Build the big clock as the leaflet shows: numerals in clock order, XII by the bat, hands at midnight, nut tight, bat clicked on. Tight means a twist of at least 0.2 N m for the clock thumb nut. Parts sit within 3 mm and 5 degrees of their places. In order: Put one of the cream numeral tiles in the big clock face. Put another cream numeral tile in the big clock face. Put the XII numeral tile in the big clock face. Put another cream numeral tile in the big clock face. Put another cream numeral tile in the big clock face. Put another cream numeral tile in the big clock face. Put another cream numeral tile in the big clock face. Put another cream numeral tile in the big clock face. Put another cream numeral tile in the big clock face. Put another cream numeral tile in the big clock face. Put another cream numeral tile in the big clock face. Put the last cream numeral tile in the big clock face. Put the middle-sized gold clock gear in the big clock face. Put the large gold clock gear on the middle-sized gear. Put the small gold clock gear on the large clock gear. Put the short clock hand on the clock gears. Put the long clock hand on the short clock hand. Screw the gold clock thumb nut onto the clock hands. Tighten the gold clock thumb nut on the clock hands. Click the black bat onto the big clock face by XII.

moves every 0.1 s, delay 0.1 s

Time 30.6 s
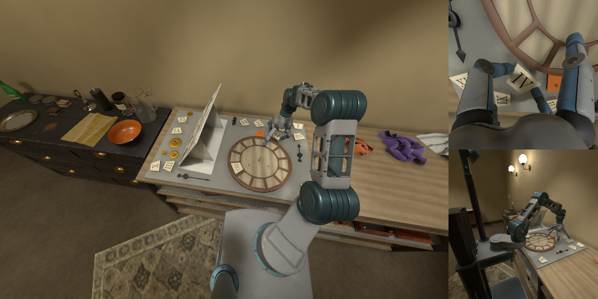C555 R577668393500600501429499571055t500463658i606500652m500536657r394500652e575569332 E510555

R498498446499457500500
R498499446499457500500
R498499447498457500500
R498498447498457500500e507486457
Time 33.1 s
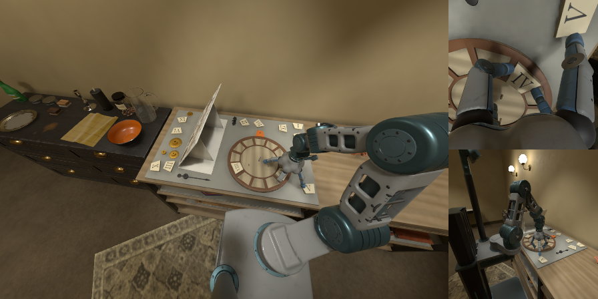C555 R574672335501600501436502423055t500463658i605500652m500537658r395500652e580552289 E510555

Rt500496500m500504500
Rm500504500
hold
Rm500504500
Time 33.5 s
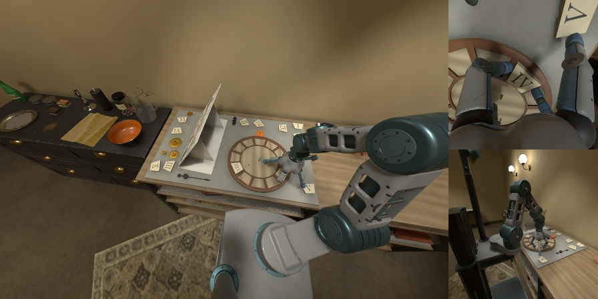C555 R574672335501600501436502423061t500459658i605500652m500539657r395500652e580552289 E510555

hold
hold
Rm500503501
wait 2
Rt500513499i519500486m500489500r481500486
hold
Rt500511500m500488500
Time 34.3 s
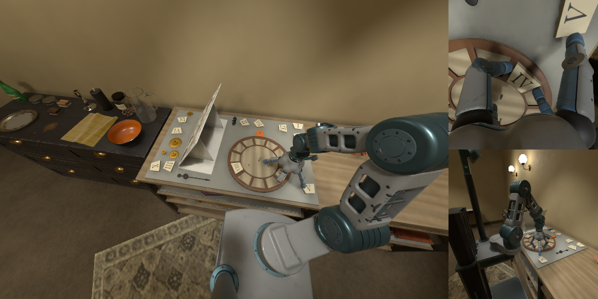C555 R574672335501600501436501423061t500461658i609500650m500541658r391500650e580552289 E510555

Rt500503499i505500495m500496499r495500495
Rt500506497i499500501m500491497r501500501
Ri493500506m500491496r507500506
hold
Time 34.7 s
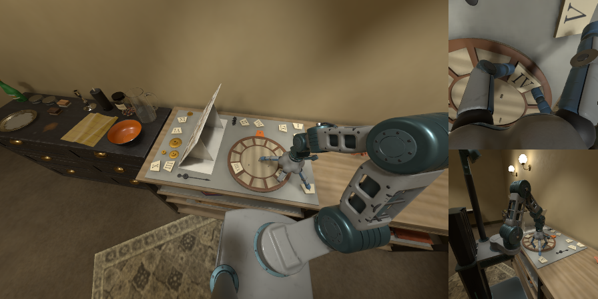C555 R574672335501600501436501423055t500464658i623500639m500538658r377500639e580552289 E510555

R499502500501501499500i493500505r507500505
Ri493500505r507500505
R498502501500501500500i493500505r507500505
R499502501t500503499i499500501m500496499r501500501
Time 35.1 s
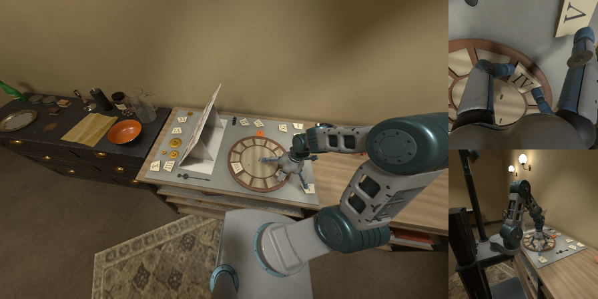C555 R574672335501600502435502424055t500465658i614500646m500538657r386500646e580552289 E510555

Rt500501500i504500497m500501500r496500497
Rt500498500m500503500
Rt500495500m500505500
hold
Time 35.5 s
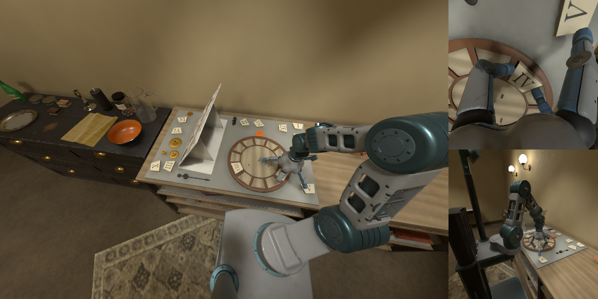C555 R573672335501600501435502424056t500464658i615500646m500539657r385500646e580552290 E510555

hold
Rm500503501
hold
Rm500503501
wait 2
R500495500t500503499i508500494m500497500r492500494
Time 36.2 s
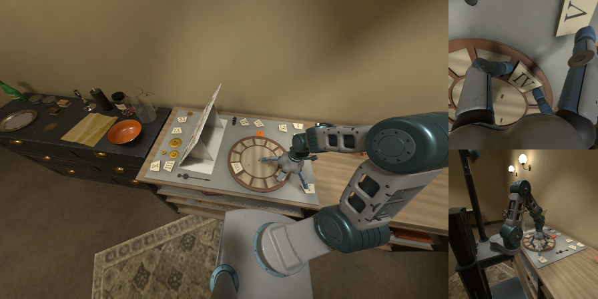C555 R573672335501600501435502424064t500460658i616500645m500542657r384500645e580552290 E510555

R500489500500501500500t500510497i504500497m500486496r496500497
R500487500501508500500t500518494i497500502m500473491r503500502
R500488500500516500500t500521492i493500505m500469487r507500505
R499492500500526501500t500492503i504500496m500508503r496500496
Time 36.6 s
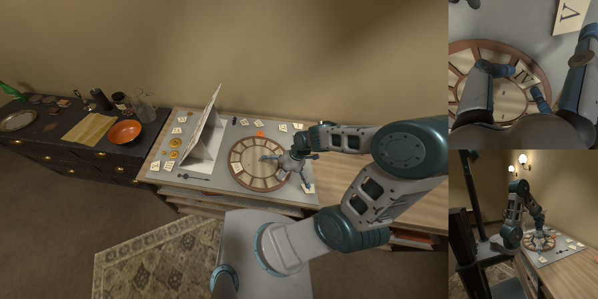C555 R573668335501600502431502427041t500470655i620500642m500530654r380500642e580551286 E510555

R499495501500534501500
R500497500499538501500
R500496500499539501500
R500496501500539501500
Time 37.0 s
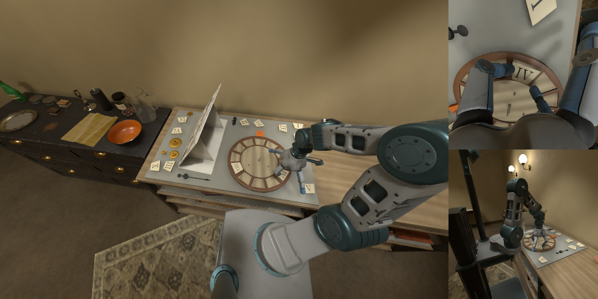C555 R573665335501600501407501464053t500463657i622500639m500534656r378500639e581550284 E510555

R500496500500540500500
R500496500499540500500
R500496500499539501500
R500497501500535501500
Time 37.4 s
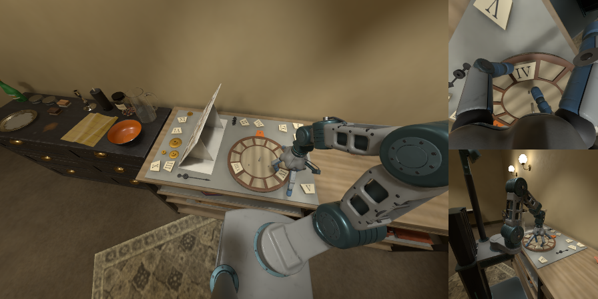C555 R573663335501600501402501522057t500462658i623500638m500537657r377500638e581549283 E510555

R500499500500530501500
R499503500500522500500
R500506500499514500500
R500506500499507500500
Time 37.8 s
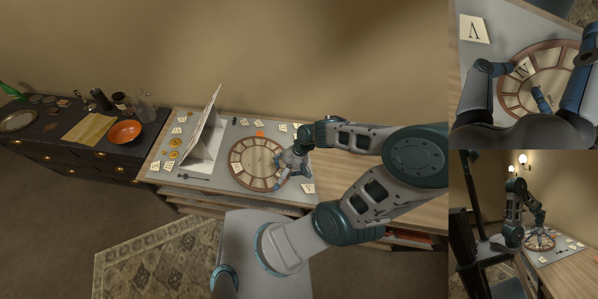C555 R573662335500600501421500561057t500462658i623500638m500537657r377500638e581549282 E510555

hold
hold
hold
R500514500
